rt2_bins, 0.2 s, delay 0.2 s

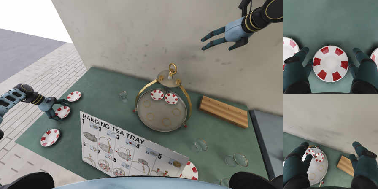R 581 -331 409, 64 0 -77, 0 -100 0, 108, tips 19 -62 131, 19 62 131, -19 59 131, -19 -59 131. L 458 504 28, 0 -42 -91, -100 0 0, 108, tips 18 62 131, 19 -62 131, -19 -53 133, -19 53 134. Base. Head 0 52. Camera 129 1 634, 61 0 -79, 0 -100 0

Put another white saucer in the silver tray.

0 128 128 128 128 128 128 8 128 128 128 128 128 128 128 128 128 128 128 128 130 125 146 129 127 126 9 128 128 128 128 128 128 128 128 128 128 128 128 128 128 128 128 128
